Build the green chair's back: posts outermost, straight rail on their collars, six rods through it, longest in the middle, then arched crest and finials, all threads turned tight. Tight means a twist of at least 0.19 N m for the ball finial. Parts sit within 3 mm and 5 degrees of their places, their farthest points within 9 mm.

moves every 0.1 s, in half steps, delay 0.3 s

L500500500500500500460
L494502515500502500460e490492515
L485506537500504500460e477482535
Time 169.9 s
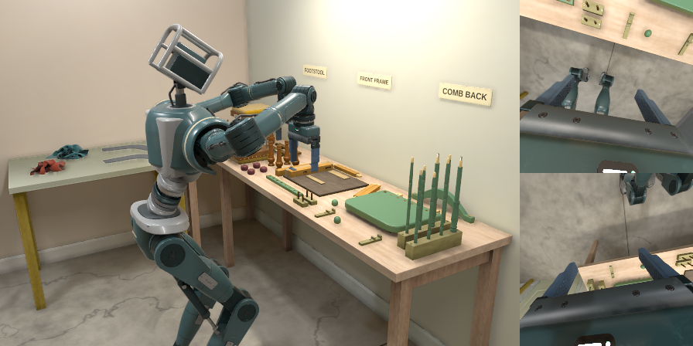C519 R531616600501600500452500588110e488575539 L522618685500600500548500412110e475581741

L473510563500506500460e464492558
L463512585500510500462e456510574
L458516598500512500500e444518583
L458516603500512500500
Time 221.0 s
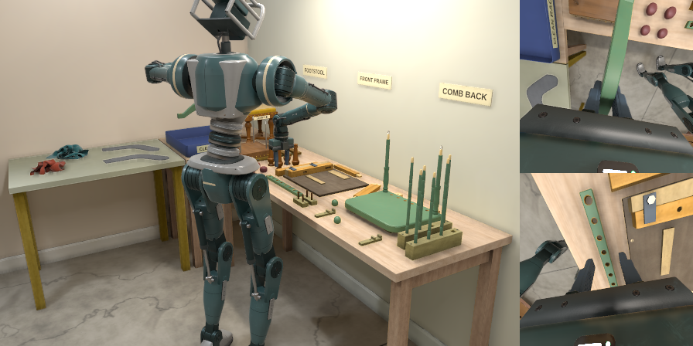C519 R519673783500600500589500545044e565588732 L424612862500600500538500408019e376561804

R504552484
R502530496
hold
hold
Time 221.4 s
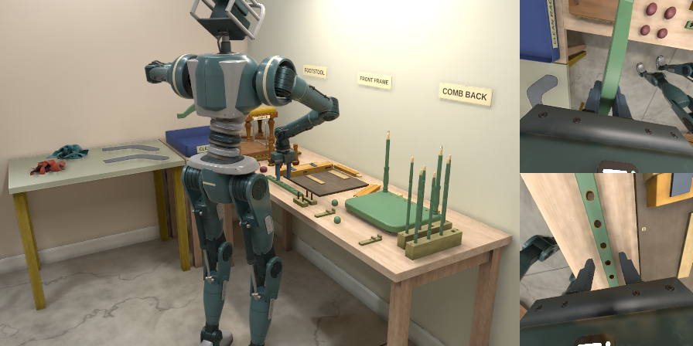C519 R520686775500600500588500547044e566594727 L424612862500600500538500408019e376561804

hold
hold
hold
R499500502
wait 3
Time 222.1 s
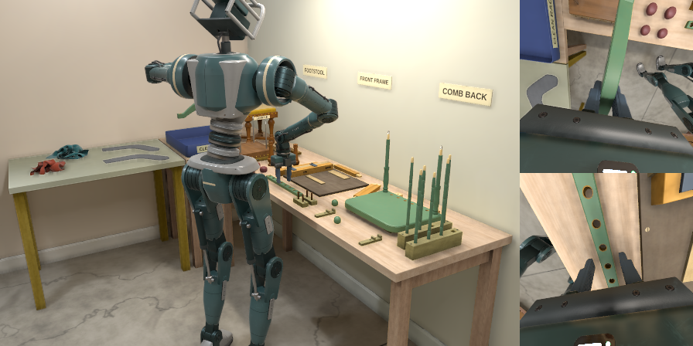C519 R520689775500600500588500547044e565596727 L424612862500600500538500408019e376561804

R498510499
R498520499
R499524497
R499520497
R498514499
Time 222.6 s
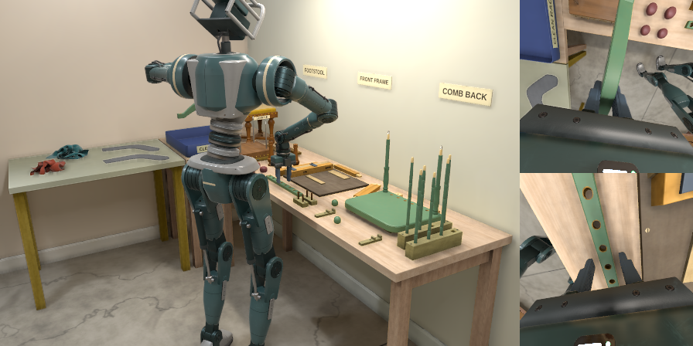C519 R520689775500600500588500547044e565597727 L424612862500600500538500408019e376561804

hold
R500502500
R500502500499500502460
R500500500499500502460
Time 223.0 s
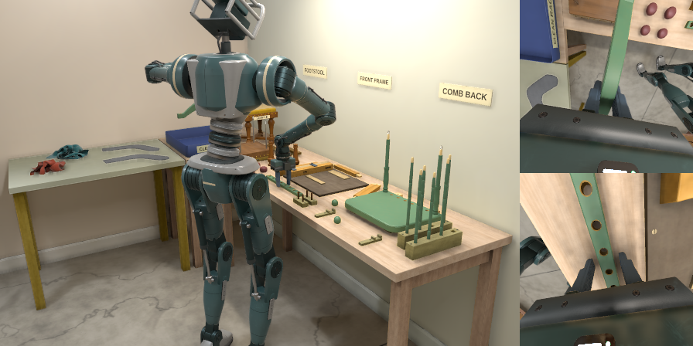C519 R520694775500600500588500547044e563599727 L424612862500600500538500408019e376561804

R500500500500500500460
R502500501500500500467
hold
hold
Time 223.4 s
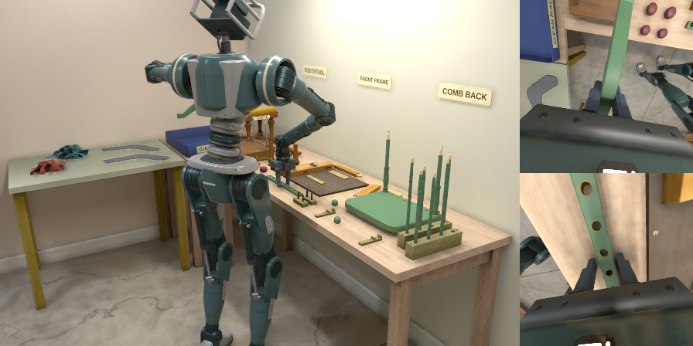C519 R520694775499600500588501547028e563599727 L424612862500600500538500408019e376561804

hold
hold
R500476500
R500448500
R499420502
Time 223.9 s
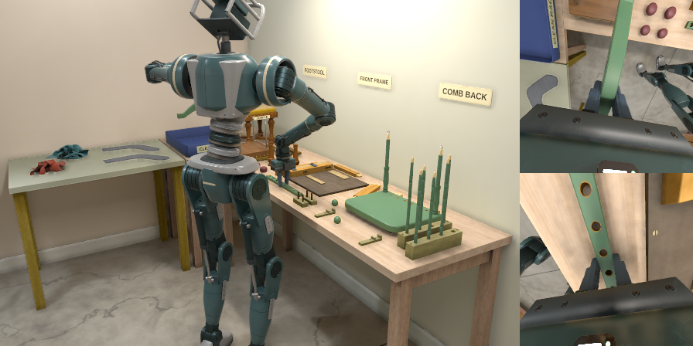C519 R520694775499600500588501547025e563599726 L424612862500600500538500408019e376561804

R498402499
R500392500
R506392497
R527404480e544440481
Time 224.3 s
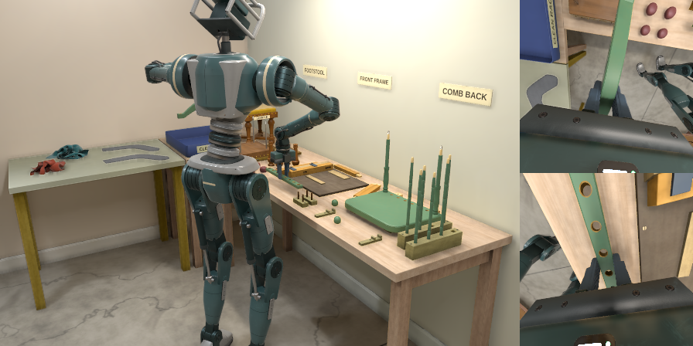C519 R520681775500600500588500547025e567594726 L424612862500600500538500408019e376561804

R548418462
R564434448500500500500
R573446441
R579454438
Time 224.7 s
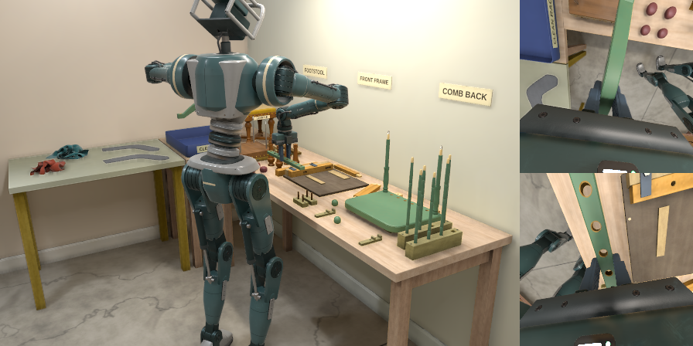C519 R525658770500600500588500547025e578579722 L424612862500600500538500408019e376562804

R579454438
R577452437
R577452437e531456401
R577452437
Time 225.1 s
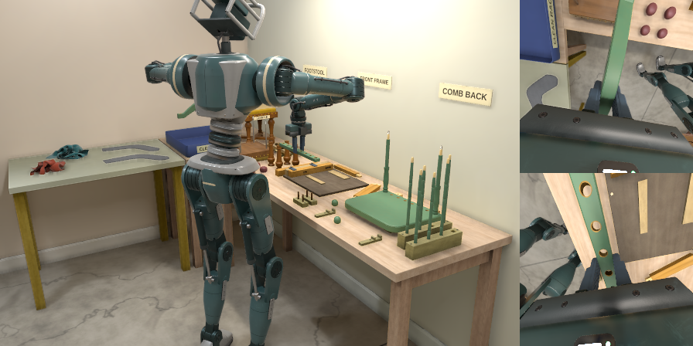C519 R539648759500600500588500547025e588573708 L424612862500600500538500408019e376561804

R579452438
R579452438
R577454437499500502500
R577454437
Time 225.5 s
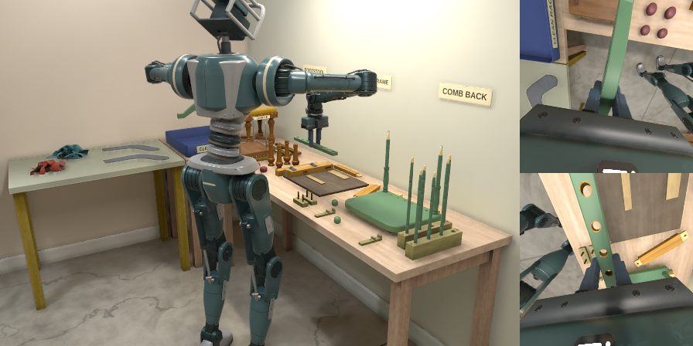C519 R556638746500600500588500547025e594564686 L424612862500600500538500408019e376562804

R577452437500500500500
R577452437
R577452437
R576452439
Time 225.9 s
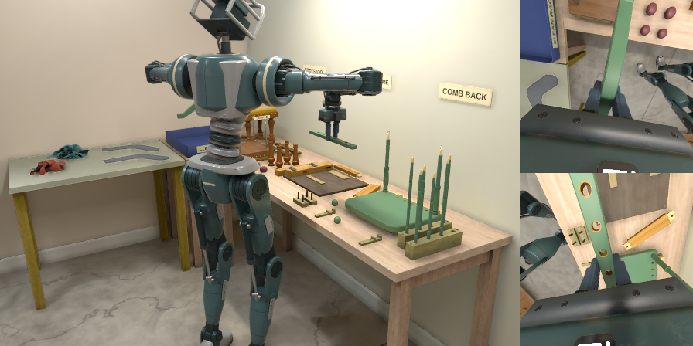C519 R575627731499600500588501547025e592560658 L424612862500600500538500408019e376562804

R576452439
R577452437500500500500
R577452437
R577454437
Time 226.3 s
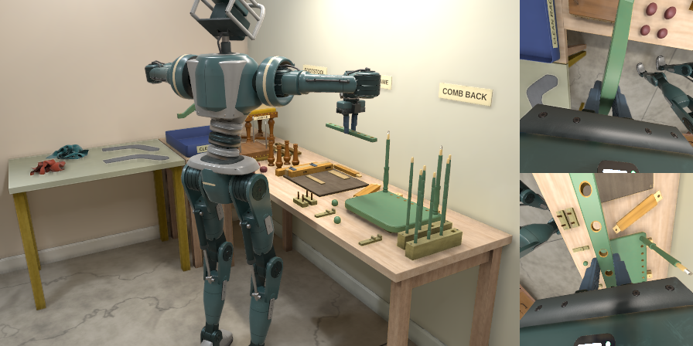C519 R589617719500600500588500547025e587559645 L424612862500600500538500408019e376562804

R576454439
R575454441500500500500
R571456445
R556466455
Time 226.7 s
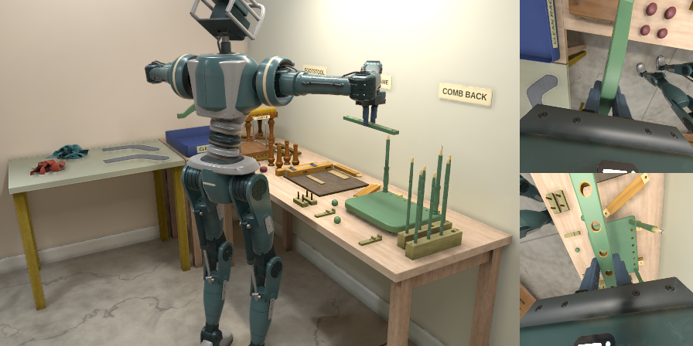C519 R606607705499600500588501547025e582560635 L424612862500600500538500408019e376562804

R539476469
R520488484
hold
hold
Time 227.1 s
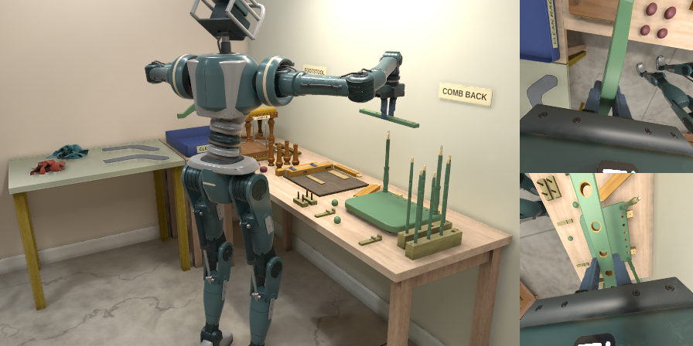C519 R619599695499600500588501547025e580560632 L424612862500600500538500408019e376562804

hold
R519510499
R541522499
R564536500501500498500
R577544501
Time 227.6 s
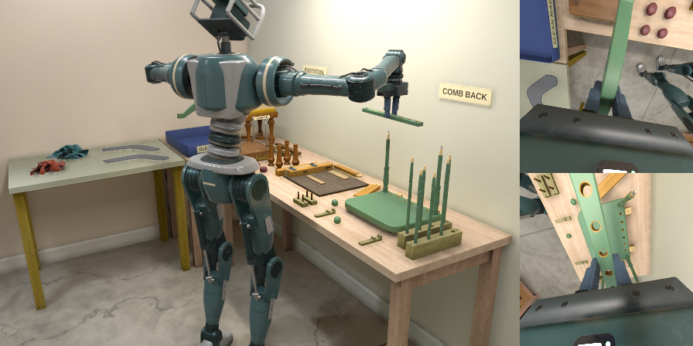C519 R621598693500600500588501547025e580560632 L424612862500600500538500408019e376562804

R581552498500502496500
R572554498
R547550498499500497500
R522542501
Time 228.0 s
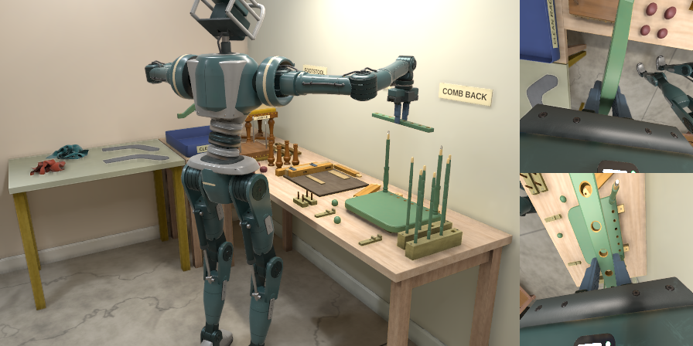C519 R633605693500600500588500547025e583559637 L424612862500600500538500408019e376562804

R506526501
hold
hold
hold
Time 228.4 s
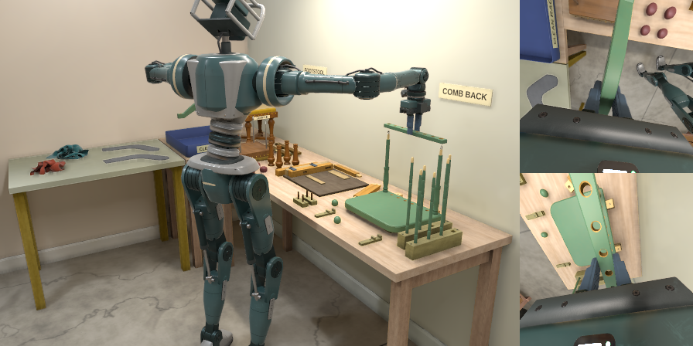C519 R644616693501600499589499546025e586560643 L424612862500600500538500408019e376562804

R500500500
R500506500
R500510500
R500512500
R500512500
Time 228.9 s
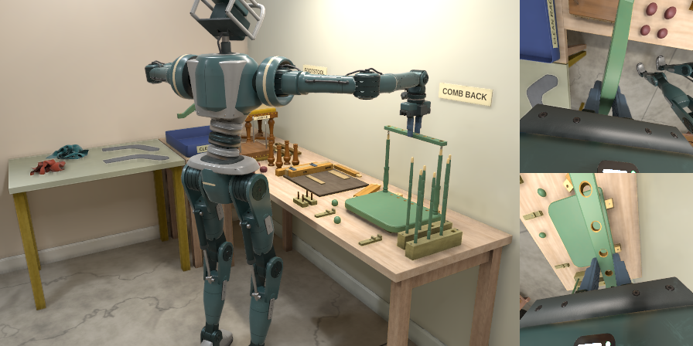C519 R644617693501600500589499546025e586560643 L424612862500600500538500408019e376562804

R501512498
R501510498
R498510499
R500510500
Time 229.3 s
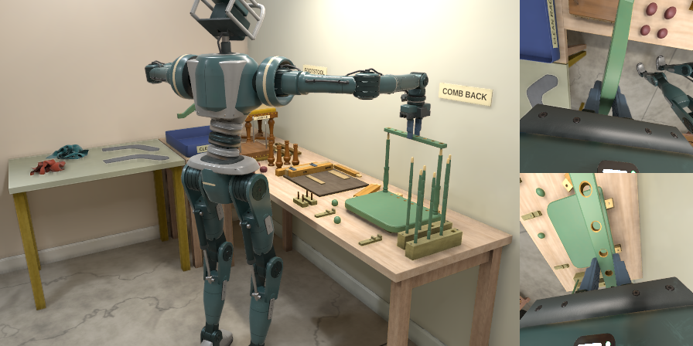C519 R644620693501600500589499546025e586560643 L424612862500600500538500408019e376562804

R500512500
R500512500
R500512500
R500510500
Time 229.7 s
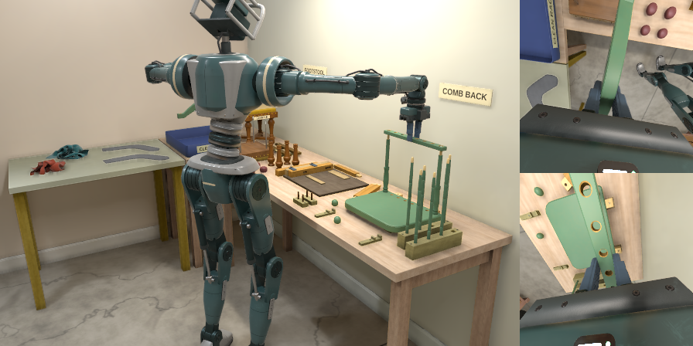C519 R644622693501600500589499546025e586560643 L424612862500600500538500408019e376562804

R500510500
R500510500
R500512500
R501512498
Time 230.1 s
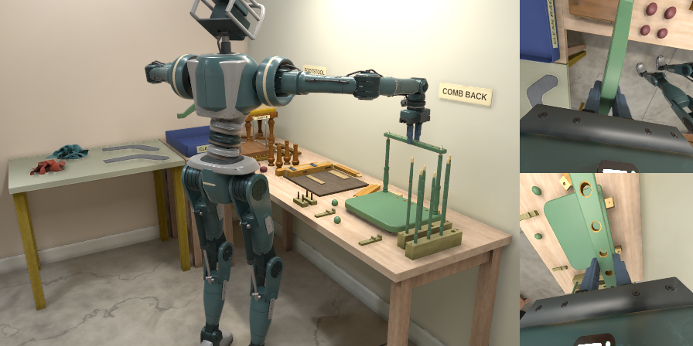C519 R644624693501600500589499546025e587561644 L424612862500600500538500408019e376562804

R501510498
R500510500
hold
hold
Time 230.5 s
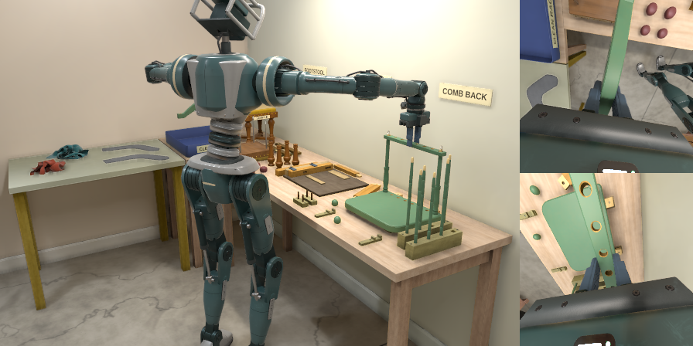C519 R644627693501600500589499546025e587561644 L424612862500600500538500408019e376562804

hold
R501518498
R501540498
R501566498
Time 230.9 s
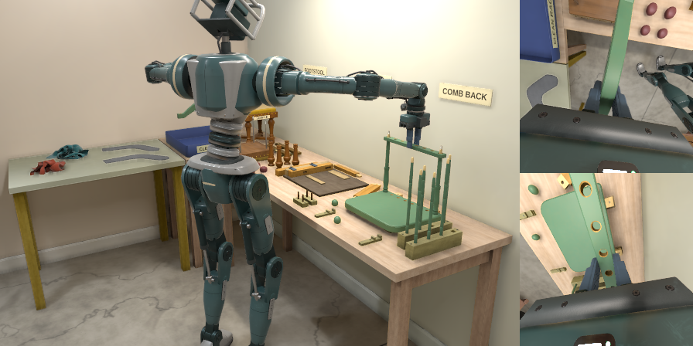C519 R644628693501600500589499546025e587561644 L424612862500600500538500408019e376562804

R501580498499500497500
R501584498
R501578498
R501562498
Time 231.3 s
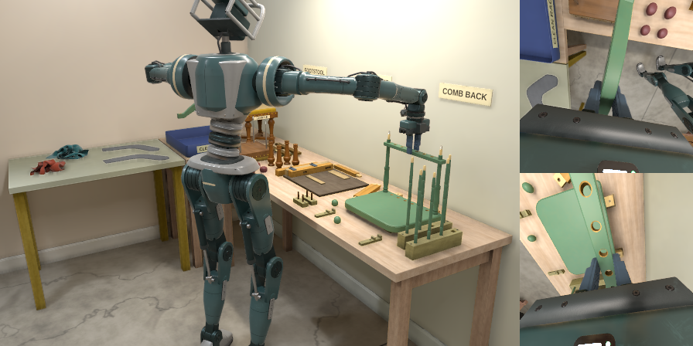C519 R644636693501600500589500546025e587562646 L424612862500600500538500408019e376562804

R501544498
R500522500
hold
hold
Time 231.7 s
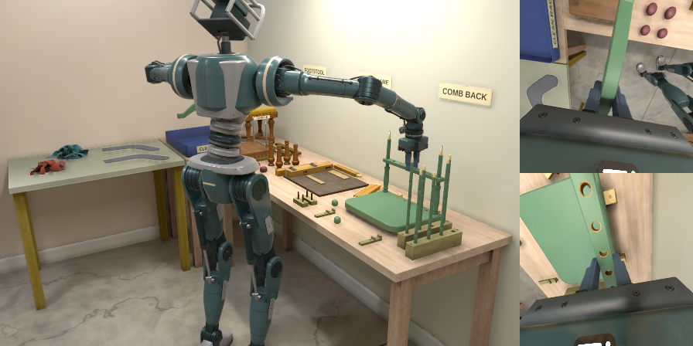C519 R644653692501600499589499547025e589566650 L424612862500600500538500408019e376562804

hold
R500504500
R500508500
R500512500
R500512500
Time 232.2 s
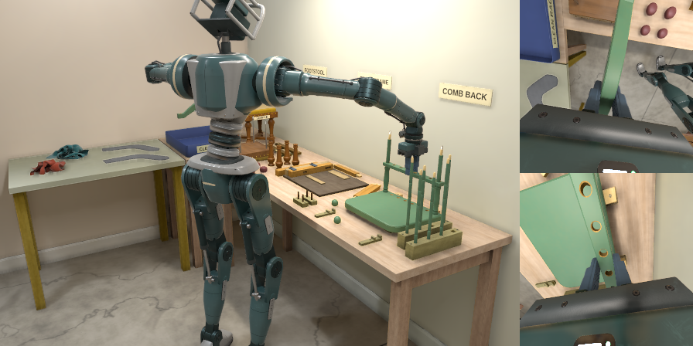C519 R644656692502600500588499547025e590567651 L424612862500600500538500408019e376562804

R500500500
hold
hold
hold
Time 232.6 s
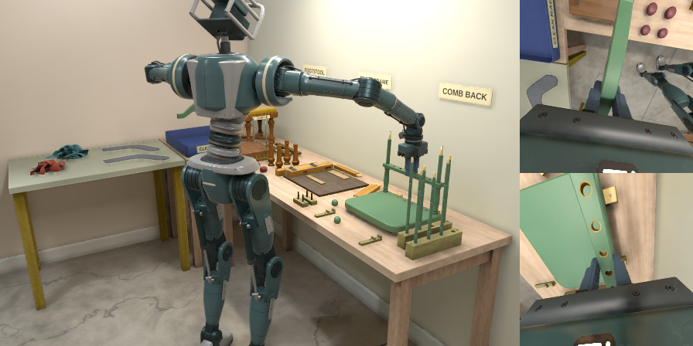C519 R644657692502600499588499547025e590567652 L424612862500600500538500408019e376562804

hold
hold
R501500498500500500510
R501500498500502500507
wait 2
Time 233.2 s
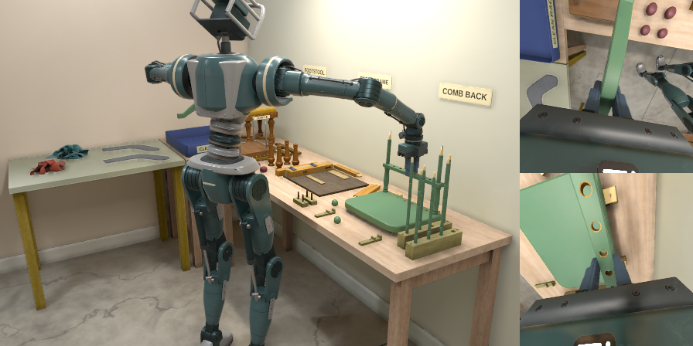C519 R644657692502600499589499547025e590567652 L424612862500600500538500408019e376562804

R500494500500500500509
R499472502
R496450500500508500492
R486436492502534501500
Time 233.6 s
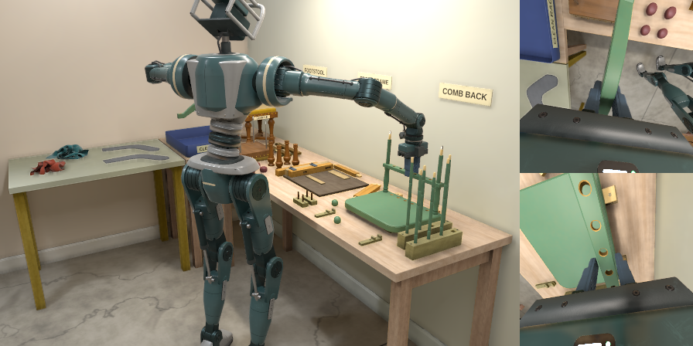C519 R644657692502600499589499546032e590567651 L424612862500600500538500408019e376562804

R477432488502558501500
R472444485499570502500
R469458486499574502500
R471464487502576501500
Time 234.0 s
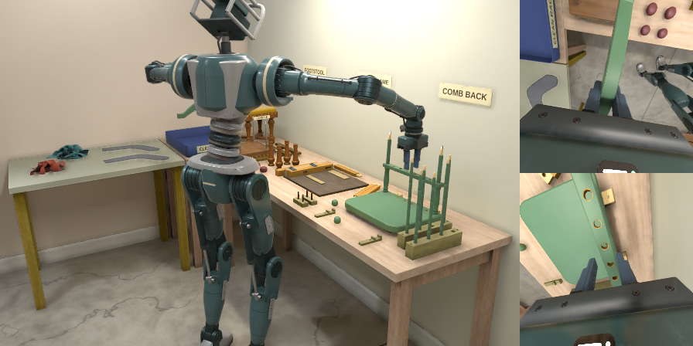C519 R642646691502600500595499531028e587563644 L424612862500600500538500408019e376562804

R472464485502576501500
R470464484499576502500
R469464486499576502500
R469464486502576501500
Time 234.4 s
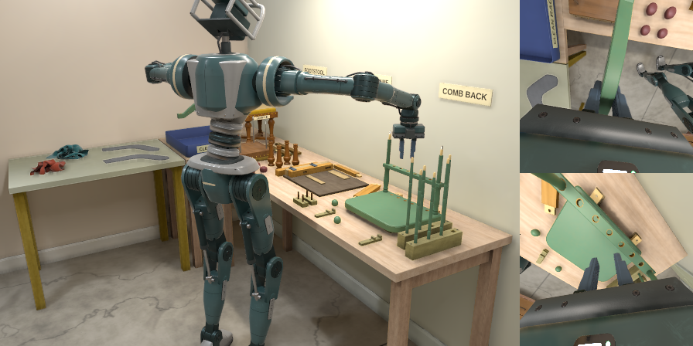C519 R636636688501600500597499477028e582560636 L424612862500600500538500408019e376562804

R469464486502576501500
R470464484499576502500e479498471
R472464485499576502500e478502472
R471464487500576500500
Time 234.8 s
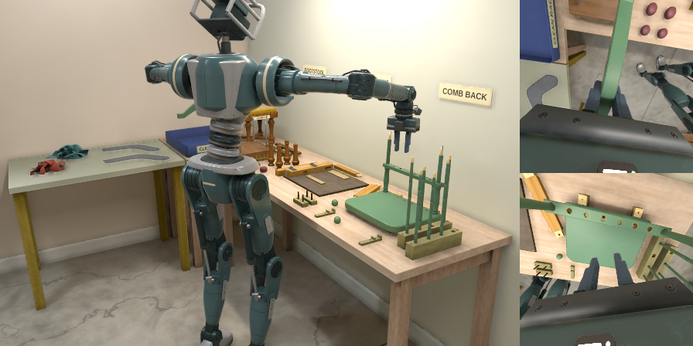C519 R630629685501600500575500434028e579558631 L424612862500600500538500408019e376562804

R471466487500574500500
R472464485499574502500
R472464485499576502500
R469464486499576502500
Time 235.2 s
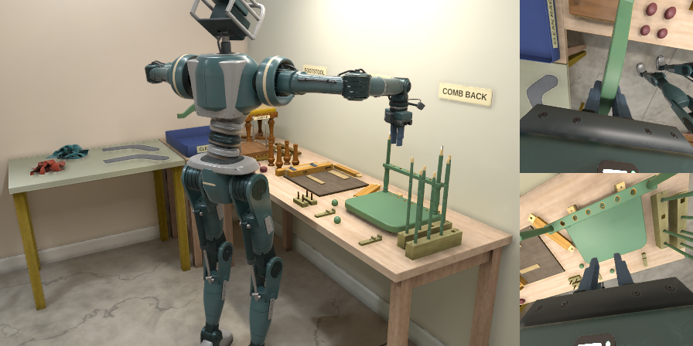C519 R623620682501600500521500402028e573557624 L424612862500600500538500408019e376561804

R469464486500576500500e477502479
R472464485500574500500e478504481
R474468486499568502500e480502482
R479476489499554502500
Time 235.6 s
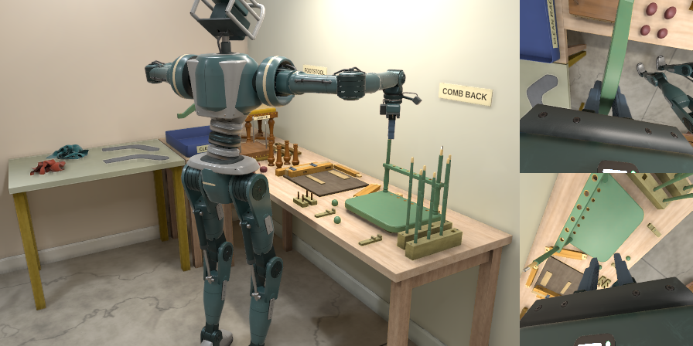C519 R618614679500600500473500404028e569556621 L424612862500600500538500408019e376561804

R485482494502538501500
R493492496502520501500
hold
hold
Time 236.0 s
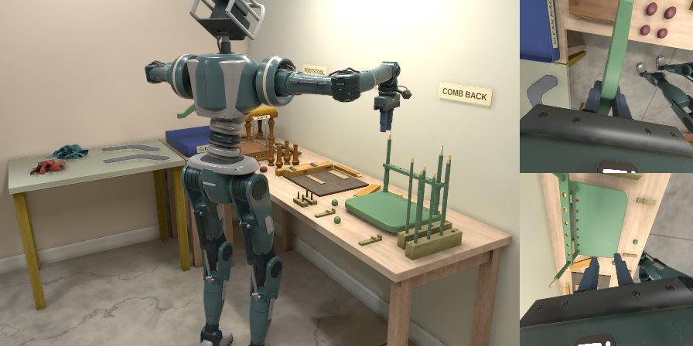C519 R612607676501600500431501427028e565557617 L424612862500600500538500408019e376561804

hold
hold
B499496495
B498489487
B496481479
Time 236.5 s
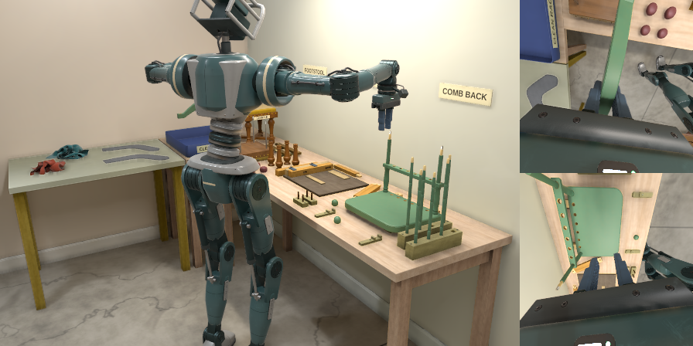C519 R611606676500600501425501434028e564556616 L424612862500600500538500408019e376561804

R504502497 B495475472
B493471467
B492468463
B492467462
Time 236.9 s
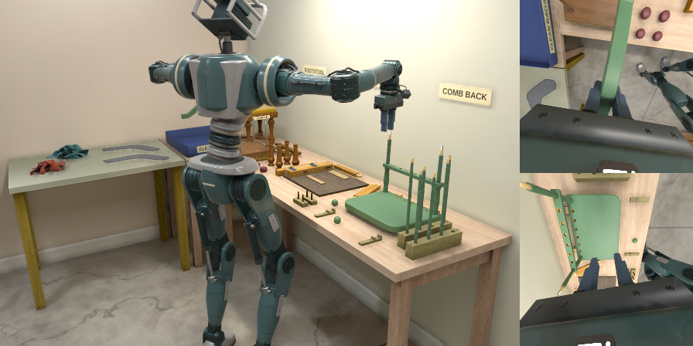C519 R613606668501600501423501436028e564556610 L432612860501600500535500406019e382561804

B493467462
B494470465
B494474470
B495480477
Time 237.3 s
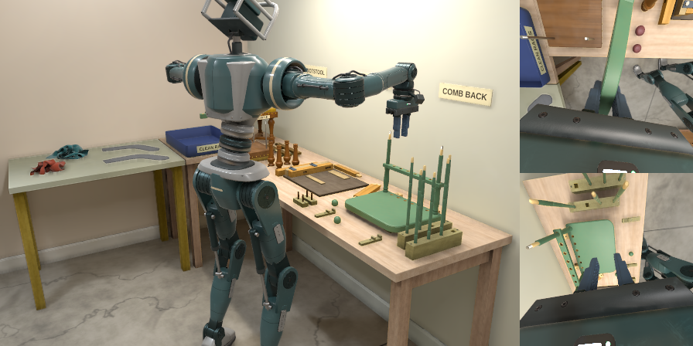C519 R618606642500600501417501445028e563556590 L458612852500600500525500403019e403561802

B497487484
B499494493
hold
hold
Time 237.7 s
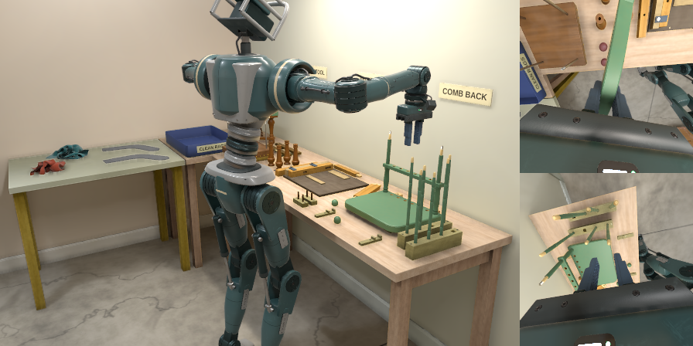C519 R620606619500600501412501453028e560556572 L480612843500600500516500401019e420561798

hold
hold
hold
hold
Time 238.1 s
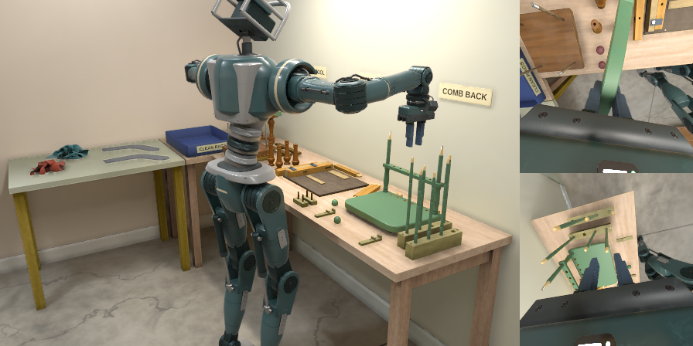C519 R620606617501600501411501454028e560556570 L483612842500600500515500401019e423561798

R500516500
R500534500
R500552500499500502500
R500562500
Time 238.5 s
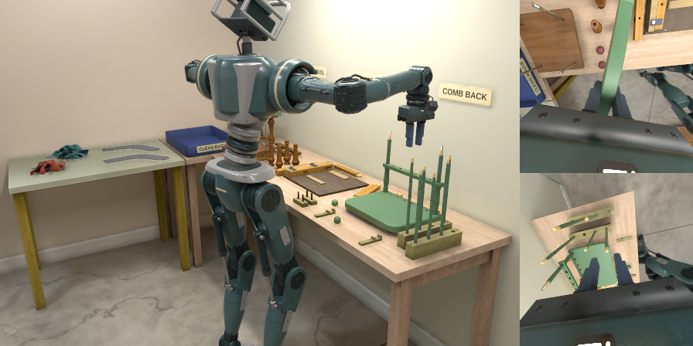C519 R620606616501600501411501454028e560556570 L483612842500600500515500401019e423561798

R500562500
R500558500498500499500
R498548499
R500536500
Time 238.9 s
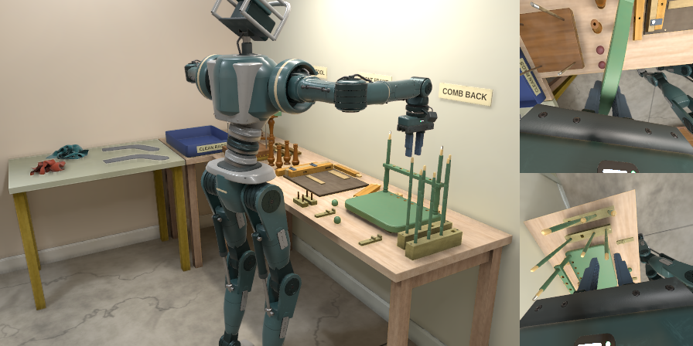C519 R620616617500600500411500454028e560556570 L483612842500600500515500401019e423561798

R500518500
hold
hold
R500500500500500500472
